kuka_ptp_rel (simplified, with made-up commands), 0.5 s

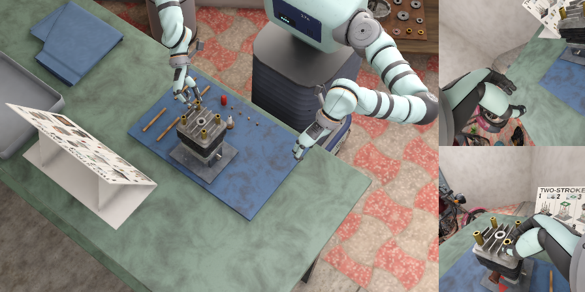R joints 130 67 -115 108 -100 13 -83, 575 -45 241, -2 76 -64, 100 3 0, 1, tips 13 30 104, 13 49 105, 5 37 54. L joints 78 82 -30 105 117 -106 65, 538 306 286, 0 1 -100, -99 17 0, 34, tips 13 -16 104, 17 -63 105, 4 -63 105. Torso joints 180. Base. Camera 1277 623 1719, -37 -31 -87, -62 79 -2

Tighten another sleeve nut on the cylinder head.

R: PTP_REL {A1 -4.88, A2 -0.74, A3 10.72, A4 9.13, A5 -40.43, A6 31.64, A7 33.93}
R: GRIP(0.0)
L: PTP_REL {A1 -0.26, A2 -0.07, A3 0.01, A4 0.02, A5 -0.20, A6 0.19, A7 -0.10}
L: GRIP(34.1)
SET_torso({t1 1.0})
